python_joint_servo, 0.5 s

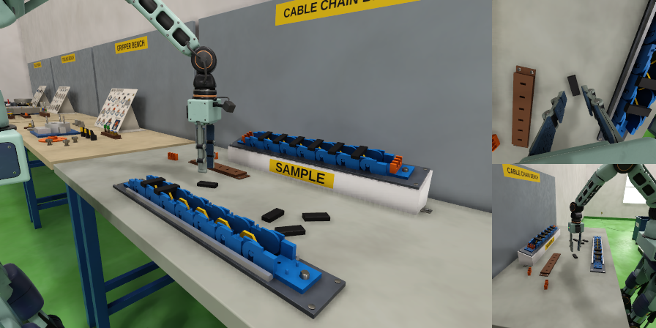R joints -29 48 -45 105 46 46 22, 514 -38 71, 1 1 -100, -88 -47 -1, 39. Torso joints 426. Base. Camera 39 -666 282, 69 68 -26, 70 -71 2
arm.servo_j([-0.503, 0.835, -0.778, 1.841, 0.811, 0.811, 0.379])
arm.gripper.move(0.039)
torso.move(0.426)
base.move(0.000, 0.000, 0.000)

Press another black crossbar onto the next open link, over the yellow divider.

arm.servo_j([-0.485, 0.855, -0.754, 1.842, 0.830, 0.787, 0.361])
